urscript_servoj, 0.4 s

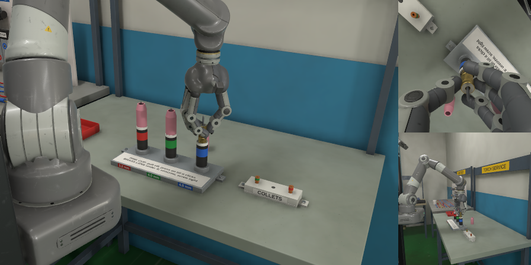R joints -56 27 -66 117 13 65 172, 515 11 147, 0 1 -100, -81 58 0, 16, tips 0 -16 175, 30 6 175, 0 23 179, -30 6 175. Torso joints 716. Camera -243 -601 570, 70 58 -41, 65 -76 3
servoj([-0.9769, 0.4737, -1.1452, 2.0344, 0.2244, 1.1399, 3.0055])
rq_move(229)
set_thumb([0.000, -0.016, 0.175])
set_index([0.030, 0.006, 0.175])
set_middle([0.000, 0.023, 0.179])
set_ring([-0.030, 0.006, 0.175])
set_torso([0.716])

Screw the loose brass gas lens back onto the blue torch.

servoj([-1.0882, 0.6479, -1.3510, 2.0366, 0.3833, 1.2680, 3.0137])
rq_move(255)
set_thumb([0.000, -0.005, 0.171])
set_middle([0.000, 0.005, 0.173])
